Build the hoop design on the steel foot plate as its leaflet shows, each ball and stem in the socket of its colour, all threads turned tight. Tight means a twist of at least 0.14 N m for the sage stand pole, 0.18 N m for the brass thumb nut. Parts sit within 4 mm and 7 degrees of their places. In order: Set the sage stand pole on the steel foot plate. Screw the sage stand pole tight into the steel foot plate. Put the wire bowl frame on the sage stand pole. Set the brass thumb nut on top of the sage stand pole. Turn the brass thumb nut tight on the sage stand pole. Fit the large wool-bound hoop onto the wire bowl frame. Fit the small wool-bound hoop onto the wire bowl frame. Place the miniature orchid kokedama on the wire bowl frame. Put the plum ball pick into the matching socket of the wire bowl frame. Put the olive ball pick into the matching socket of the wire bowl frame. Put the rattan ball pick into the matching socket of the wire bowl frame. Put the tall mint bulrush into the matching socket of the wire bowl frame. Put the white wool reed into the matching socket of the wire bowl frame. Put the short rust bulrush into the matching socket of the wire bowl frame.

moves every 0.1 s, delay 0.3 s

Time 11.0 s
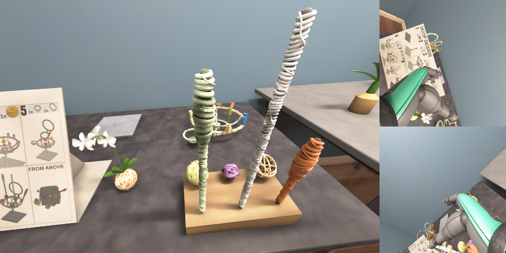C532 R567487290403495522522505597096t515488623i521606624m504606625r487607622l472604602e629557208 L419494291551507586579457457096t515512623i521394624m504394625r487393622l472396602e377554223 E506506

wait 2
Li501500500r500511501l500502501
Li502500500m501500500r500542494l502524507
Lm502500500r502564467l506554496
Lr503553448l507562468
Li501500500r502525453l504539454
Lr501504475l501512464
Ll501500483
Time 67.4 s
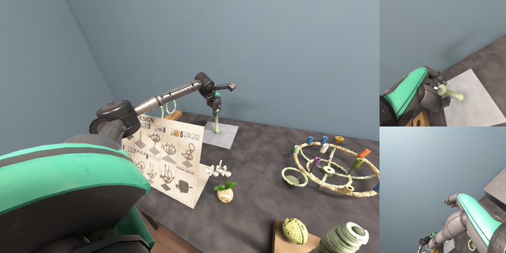C535 R613499251442495582581505558096t515488623i521606624m504606625r487607622l472604602e596566148 L524594407500600500472500404030t515476624i524431625m506431625r490461562l479461557e445548336 E548528

L500500499499471501500
Lr500499501
Lr500499501
L499500499500500501500r500499501
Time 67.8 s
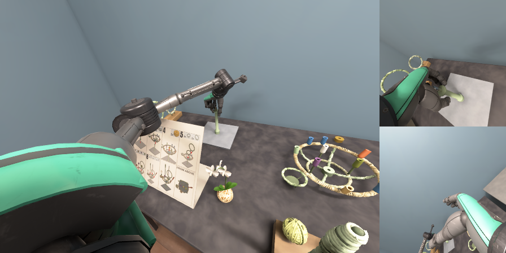C535 R613499251442495582581505558096t515488623i521606624m504606625r487607622l472604602e596566148 L524594408501600501542500409030t515476625i524431625m506431625r490461565l479462559e460549338 E548528

hold
hold
Lt500495500i500504500m500503500
L500500500500501500500t500490500i500509500m500509500
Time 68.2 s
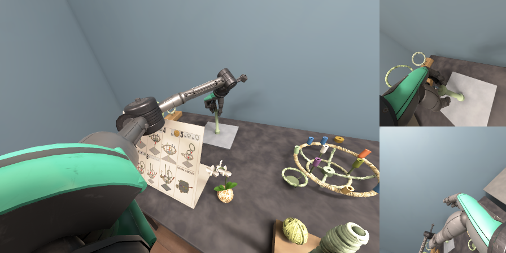C535 R613499251442495582581505558096t515488623i521606624m504606625r487607622l472604602e596566148 L524594408500600501545500411030t515476625i524431625m506431625r490460566l479461559e464549338 E548528

L500500500500502500500t500491500
L500500500500502500500t501494498i500502499m500502499
L500499500500502500500t500500499i500502500m500501500
Lt500499499
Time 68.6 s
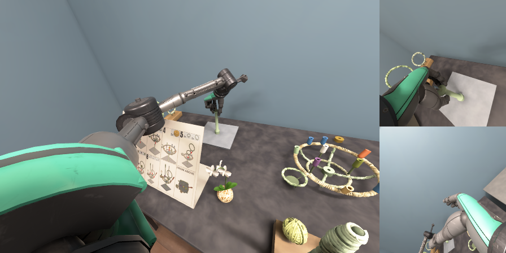C535 R613499251442495582581505558096t515488623i521606624m504606625r487607622l472604602e596566148 L524594407500600501544500410019t515470625i524437626m506436625r490460566l479461559e464549338 E548528

L499499500500501500500t501492498i499505499m500505499r500500499l500499499
L499499500500505500500t501484495i499508497m500507497r500500497l501500497
L499500500500521500500t501483495m499507497
L499499500499538499500t501484495i499506498m499507497r500500497l501499497
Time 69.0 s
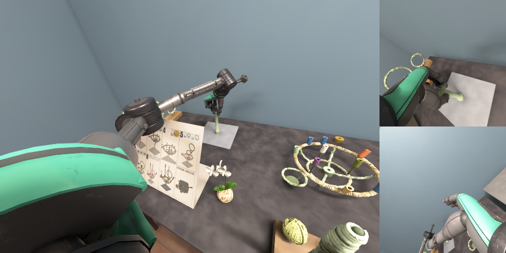C535 R613499251442495582581505558096t515488623i521606624m504606625r487607622l472604602e596566148 L525594407500600501542500409014t515468624i524440625m506438625r490460566l479461559e463549338 E548528

L498499500499549499500t501483494m499508497r500500497l501499497e459494496
L498499501500553499500m500508497
L498499501500552499500i499506498r500500497l500500498
L498499501500549499500t499484494r500500497l500500498
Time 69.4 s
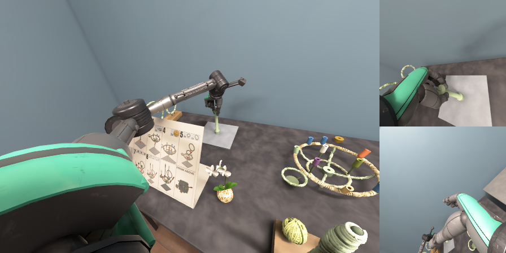C535 R613499251442495582581505558096t515488623i521606624m504606625r487607622l472604602e596566148 L525595407500600499505499400008t516464623i523443624m506440624r490460562l479461556e455549338 E548528

L499499502500547499500
L499499502500546499500r500499498l500499498
L499499502500546498500
L499499502500547499500
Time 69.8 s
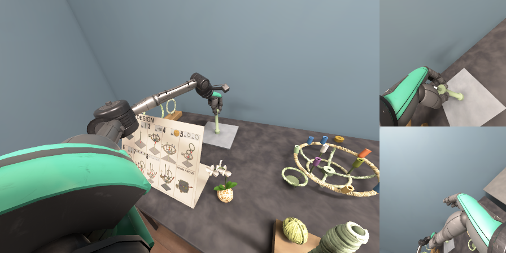C535 R613499251442495582581505558096t515488623i521606624m504606625r487607622l472604602e596565148 L524594407499600499436499423008t517464623i524443624m506440624r490460559l479460553e443547336 E548528

L500499502500545499500t498484494m500507497r499499499l500499499
L501499501500529499500
hold
Lt497484494r500499499
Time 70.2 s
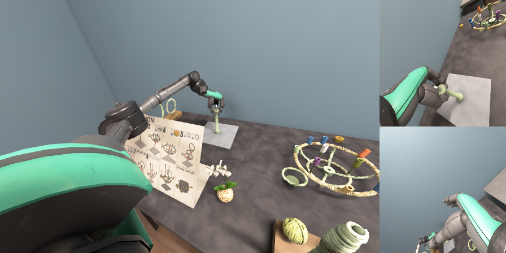C535 R613499251442495582581505558096t515488623i521606624m504606625r487607622l472604602e596565148 L523594407499600500402499479008t517464623i524443624m506440624r490459557l479459552e450550337 E548528

hold
L500500500500500500500
hold
hold
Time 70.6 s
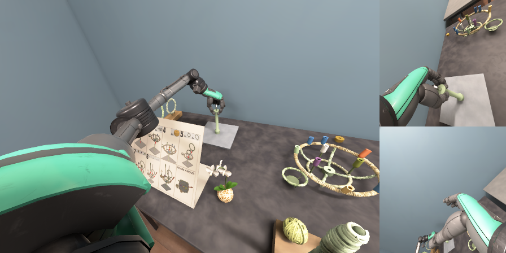C535 R613499251442495582581505558096t515488623i521606624m504606625r487607622l472604602e596565148 L524594407500600500400500496007t517464623i524443624m506440624r490458556l478458551e458550338 E548528

hold
L500500500500500500500
hold
hold
hold
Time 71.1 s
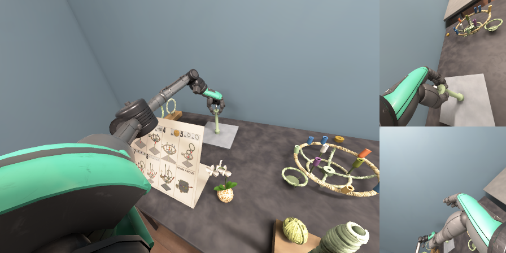C535 R613499251442495582581505558096t515488623i521606624m504606625r487607622l472604602e596565148 L523594407501600500400501496007t516464623i524443624m506440624r490458556l478458551e457550338 E548528

L500500500500500500500
hold
hold
hold
hold
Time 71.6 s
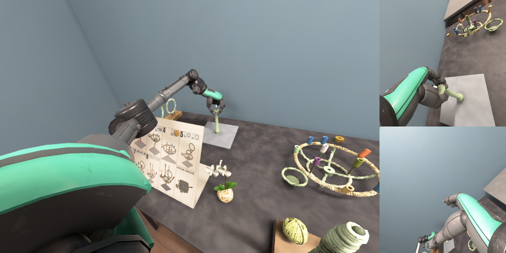C535 R613499251442495582581505558096t515488623i521606624m504606625r487607622l472604602e596565148 L523594407501600501400501496007t516464623i524443624m506440624r490458556l478458551e457550338 E548528

L501499501499500501500t499492497i499503499m500505498
L502498502499499501500t500499500i500501500m500501500
Lt500501500i500499500m500499500
L501499501500495501500t500501500i500498500m500498500
L500499501500479501500t499501500i500497500m500497500
L500499501500462501500t499501499i500497500m500497500
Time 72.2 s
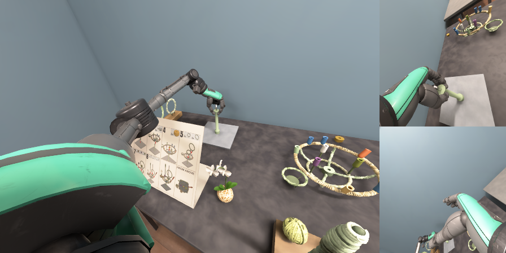C535 R613499251442495582581505558096t515488623i521606624m504606625r487607622l472604602e596565148 L523594407501600500400501496009t516465623i524443624m506440624r490458556l478458551e458550338 E548528

L500499499500454500500t499506500i500491501m500494501r500501502l500501502
L501499499500454499500t499508500i500491500r500502506l500502505
L501500499500454499500t499508501i500493501m500496501l500501504
L501500500500452500500t500504501m500498500
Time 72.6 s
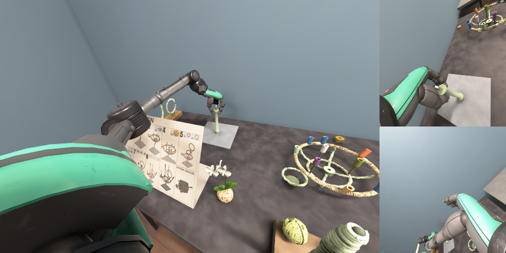C535 R613499251442495582581505558096t515488623i521606624m504606625r487607622l472604602e596565148 L523594408499600500406499467015t516468624i524439625m506437624r490458556l478458551e449550337 E548528

L501500501500449500500r500500502l500500502
L501500501500447500500r500500502e525500506
L501499501499446501500r500500502
L500499501499445501500r500500502l501500502
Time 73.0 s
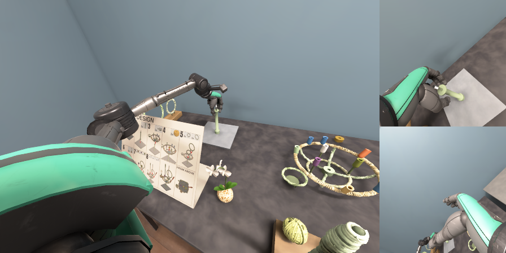C535 R613499251442495582581505558096t515488623i521606624m504606625r487607622l472604602e596565148 L524594407500600500448500415030t515476624i524430626m506432625r490460562l478460555e443548336 E548528

L500500500500453501500r500500502
L500500499500473501500r500500502
Ll500500501
hold
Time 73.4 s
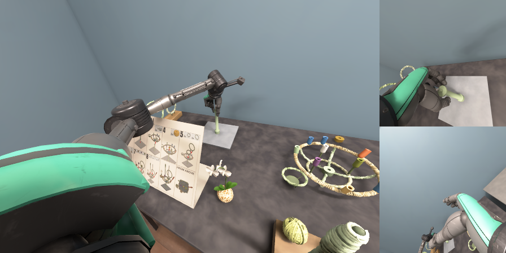C535 R613499251442495582581505558096t515488623i521606624m504606625r487607622l472604602e596565148 L524594408502600500523499403030t515476625i524430626m506431625r490460564l478460557e457549338 E548528

Ll500501501
Lt500495500i500506500m500504500
L500500500500501501500t500489500i500511500m500510500
Lt500496499i500503499m500501499
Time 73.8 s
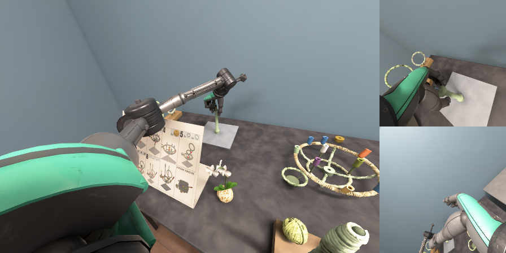C535 R613499251442495582581505558096t515488623i521606624m504606625r487607622l472604602e596565148 L524594408501600500545500411030t515476625i524430626m506431625r490460566l478460559e463550338 E548528

L500500500500502500500t500499500i500503500m500501500
Lt500501500i500504500m500503500
L500499500499502500500t500501500i500505500m500504501
Lm500505500
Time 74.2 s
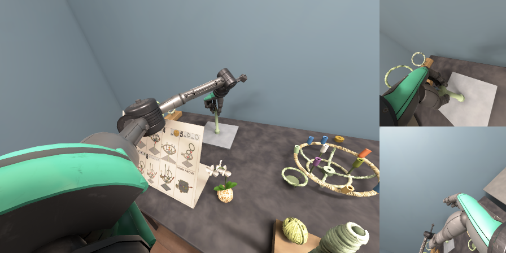C535 R613499251442495582581505558096t515488623i521606624m504606625r487607622l472604602e596565148 L524594408500600500544500410017t515470625i524438626m506438625r490460566l478461560e463550338 E548528

L500499500500502500500t500495499i499503499m500501499
L500500500501509500500t501487497i499505498m500504498r500500498l501500498
L499500500500526500500t502480494i498508497m500506497r500500497l501500497e473496499
L499500500500542499500t502481494i499508497m500507497
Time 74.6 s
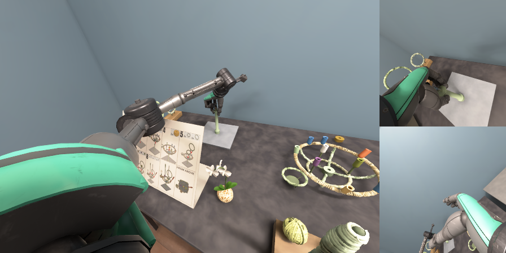C535 R613499251442495582581505558096t515488623i521606624m504606625r487607622l472604602e596565148 L524594408500600500542499409016t515471624i524442625m506440625r490460566l478461560e463550338 E548528

L498499500500550499500m500507497r500500497l501500497
L498499500500553499500t499483494r500500497
L499499500500552499500l501499498
L499499500500551499500r500500497l500500498
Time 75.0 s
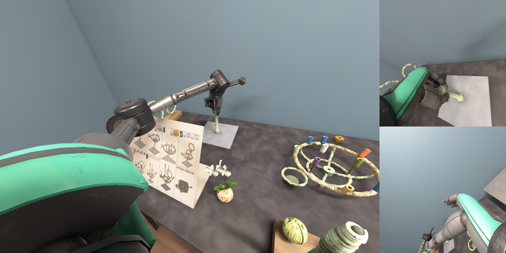C535 R613499251442495582581505558096t515488623i521606624m504606625r487607622l472604602e596565148 L524594408500600500509500400008t517466624i523445624m506441624r490460563l479461557e454549338 E548528

L499499500500549499500
L499499501500548499500t498485495i498506498m499508497r500499497l500500498
L499499501499549499500e524501504
L499499501499549499500
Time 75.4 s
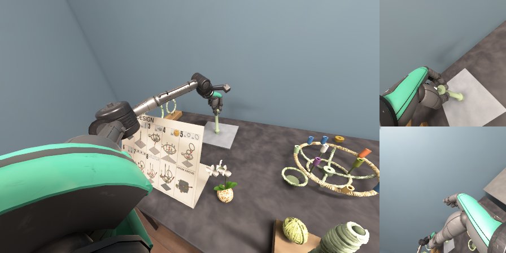C535 R613499251442495582581505558096t515488623i521606624m504606625r487607622l472604602e596565148 L524594407499600500438499422007t517465623i524445624m506441624r490460560l479460554e444549336 E548528

L499499501500537499500t497485495r499499498l500499499
L500499500500518499500
hold
Lr500498499l500499499
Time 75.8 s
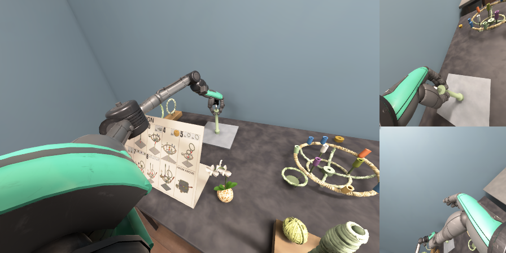C535 R613499251442495582581505558096t515488623i521606624m504606625r487607622l472604602e596565148 L524595407499600500402499481007t517465623i523445624m505441624r490459558l479460553e453549338 E548528

Lt497486495m500507497r500499500
Lt498493498i499503499m500504498
L500499501499499500500t500501500i500499500m500501500r500501500l500501501
Lm500499500r500501500
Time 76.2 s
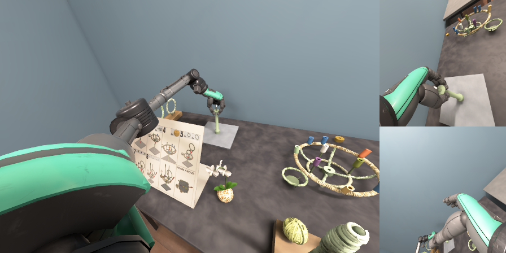C535 R613499251442495582581505558096t515488623i521606624m504606625r487607622l472604602e596565148 L524595407500600500400500497007t517465623i523445624m505441624r490458556l478459551e458550338 E548528

L500499501500498500500t500501500i500498500m500498500
L500499501500486501500t499501500i500498500m500497500
L500500500500467501500t499502500i500497500m500496500
L500499499500456500500t498508500i500488500m500493500r500501502l501501503
L501499499500454499500t498509500i500487500m501493500r500501506
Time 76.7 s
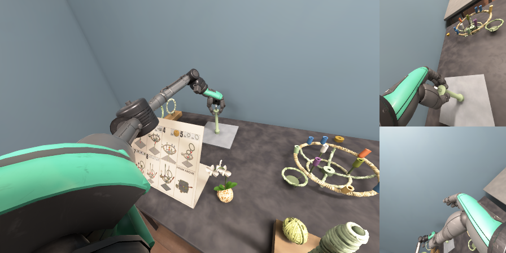C535 R613499251442495582581505558096t515488623i521606624m504606625r487607622l472604602e596565148 L524594407500600500400500495011t518468624i523443625m505440625r490459557l478460552e457550338 E548528

L501500500500454499500t499506500i500490500r500500505
L502500500500452500500i500497501m501497501r500500503l500499504
L501499501500451500500r500500502
L501499501500449500500t500499500r500500502l500500503e520499505
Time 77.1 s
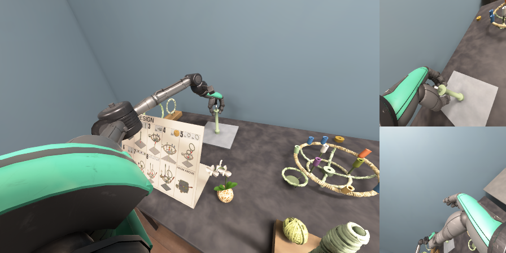C535 R613499251442495582581505558096t515488623i521606624m504606625r487607622l472604602e596565148 L524594407499600500418499443026t516474624i524433625m505433624r490460559l478461554e445549336 E548528

L499500501500446500500i500501500r500500502
L500499501500445501500r500500502
L500500501499447501500r500500502l501500501
L500500500499464501500r500500502
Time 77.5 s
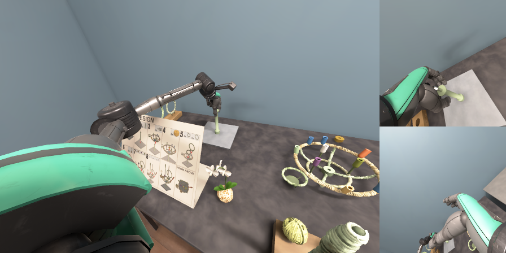C535 R613499251442495582581505558096t515488623i521606624m504606625r487607622l472604602e596565148 L524595407501600500475500403031t516476624i524430626m506430625r490460563l478460558e447548336 E548528

hold
L498499499500497501500
L499499499
hold
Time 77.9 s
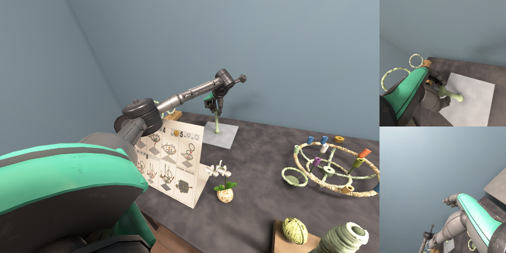C535 R613499251442495582581505558096t515488623i521606624m504606625r487607622l472604602e596565148 L524595408501600500543500410030t516476624i524430626m506430625r490460565l479461559e462550338 E548528

Lt499499501i500503500m500503500
Lt499493501i500509500m500508500
L500500500500501500500t499489500i500511500m500511500
L500500500500502500500t500494499i500503499m500503499
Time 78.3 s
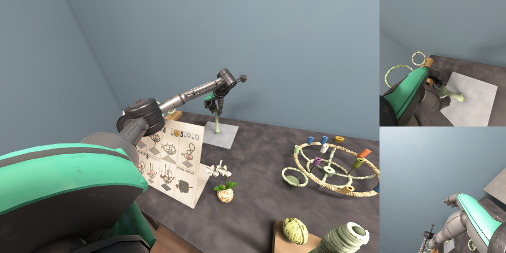C535 R613499251442495582581505558096t515488623i521606624m504606625r487607622l472604602e596565148 L524594408501600501545500411030t516476624i524430626m506430625r490460566l479460559e464550338 E548528

L499500500500502500500i500502500m500502500
L499499500500502500500t501498499i500502499m500502499
Lt501490498i499507499m500506499r500500499l500500499
L500499500500501500500t501482495i499510497m499509497r500500497l500500497
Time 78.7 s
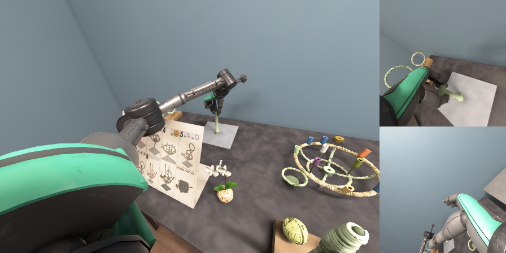C535 R613499251442495582581505558096t515488623i521606624m504606625r487607622l472604602e596565148 L524595408500600500544500410014t515468625i524440626m506439625r490460566l479460559e463550338 E548528

L499499501500504500500t502480493i499509497m499509496
L499499501500519500500r500500497e481495500
L499499501500536500500t502481493r500500497l501499498
L499499501499548499500i498506498l501499498
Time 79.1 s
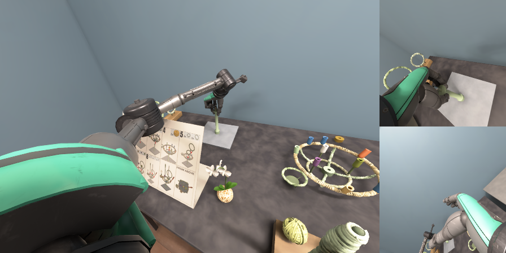C535 R613499251442495582581505558096t515488623i521606624m504606625r487607622l472604602e596565148 L524595408500600500542500409010t515467624i523443625m506442625r490460565l479460558e463550338 E548528

L499499501499553499500t500482494r500500497l501499498
L499499501500552499500r500500497l500500498
L499499501500550499500
L499499501500548499500r500499497l500500498
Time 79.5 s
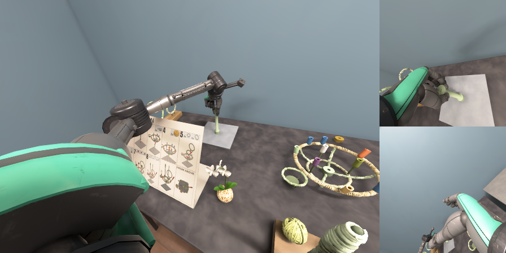C535 R613499251442495582581505558096t515488623i521606624m504606625r487607622l472604602e596566148 L524595408500600500498500400007t517466624i524444624m505442624r490460561l479460555e451549338 E548528

L499499501500547498500
L500499501500546498500e516502504
L500499502500547499500t499482494r499499499l500499499
L500499502500546500500
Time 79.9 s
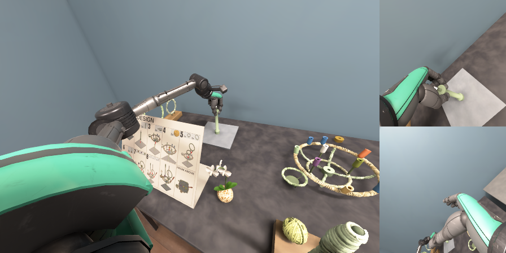C535 R613499251442495582581505558096t515488623i521606624m504606625r487607622l472604602e596566148 L524595407499600500431499427008t517466624i523444625m505442624r490460558l479460553e444549336 E548528

L501499501500531499500
Lt497483494i498508497r500498499
hold
hold
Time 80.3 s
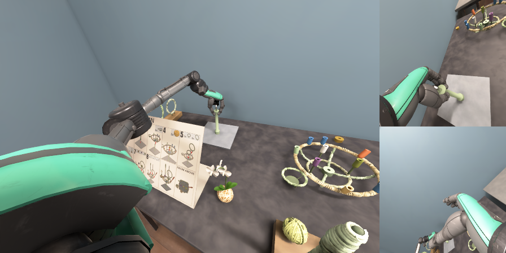C535 R613499251442495582581505558096t515488623i521606624m504606625r487607622l472604602e596566148 L524595408499600500401499486007t517465624i523443625m505442624r490459556l478459551e455550338 E548528

L500500500
hold
hold
hold
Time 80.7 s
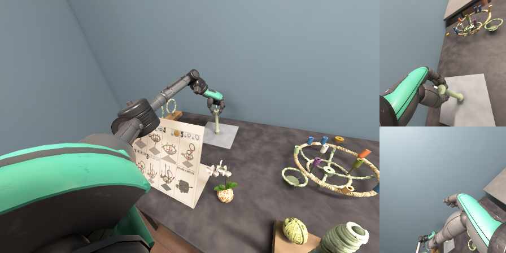C535 R613499251442495582581505558096t515488623i521606624m504606625r487607622l472604602e596566148 L524595407500600500400500496007t516465624i523443625m505442624r490457556l478458551e459550338 E548528

L500500500
hold
hold
hold
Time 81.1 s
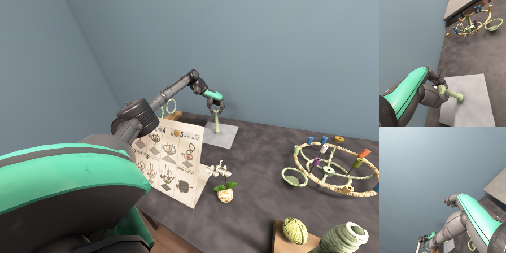C535 R613499251442495582581505558096t515488623i521606624m504606625r487607622l472604602e596566148 L524595407500600500400500496007t516465624i523443625m505442624r490457556l478458551e458550338 E548528

hold
L500500500500500500500
Lt497483494i499508497
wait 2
L501499501t499490497i499504499m500505498
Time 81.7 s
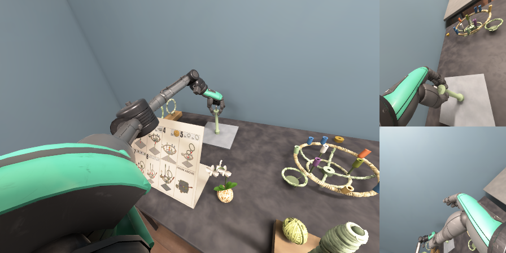C535 R613499251442495582581505558096t515488623i521606624m504606625r487607622l472604602e596566148 L524595407501600500400501496007t515465624i523443625m505442624r490457556l478458551e458550338 E548528

L502499501499499501500t500498500i499500500m500501500
Lt501501500i500499500m500499500
L501499501500495501500t500501500i500498500m500498500
L501500501500479501500t500501500i500498500m500498500
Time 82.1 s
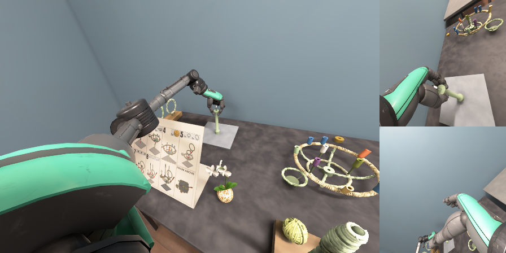C535 R613499251442495582581505558096t515488623i521606624m504606625r487607622l472604602e596566148 L524595407501600500400500496008t515465624i524444625m505441625r490457556l478458551e458550338 E548528

L500499501500462500500t500501499i500497500m500497500
L500499499500455500500t500506499i500491500m500492500r500502502l500501502
L501499499500454499500t500508499i500489500r500501504l501503503
L501500499500454500500t500507500i500492500m501494500r500502507l500502505
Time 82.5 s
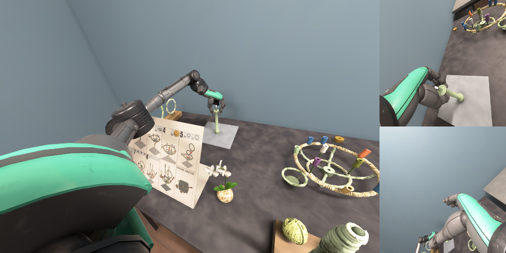C535 R613499251442495582581505558096t515488623i521606624m504606625r487607622l472604602e596566148 L524595408499600499403499475014t515469625i524441625m505439625r490457556l478458551e454550337 E548528

L501500500500453500500t500503501l500501503
L500499501500451500500m501499501r500500504l500500502
L500499501500449500500r500500502l501500502e522499505
L500499501500446501500r500500502
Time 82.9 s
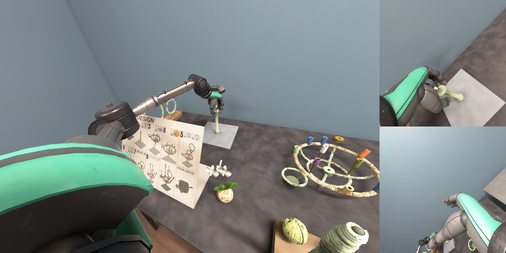C535 R613499251442495582581505558096t515488623i521606624m504606625r487607622l472604602e596566148 L524595407500600499440499420030t515476624i524431625m506432625r490459561l478461555e444549336 E548528

L500499500500445501500r500500502
L500500499499451501500r500500502l500500502
L500500499499471501500r500501501
Lr500501501
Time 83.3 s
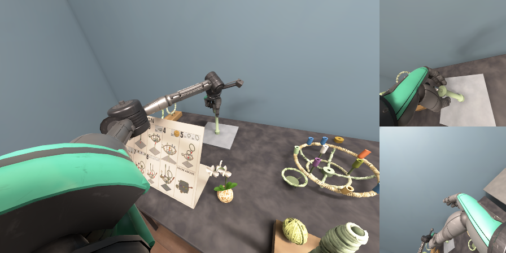C535 R613499251442495582581505558096t515488623i521606624m504606625r487607622l472604602e596566148 L524595408501600500511500401030t515476625i524431625m507431626r490459564l479461557e452549337 E548528

hold
L499499500500500501500
hold
hold
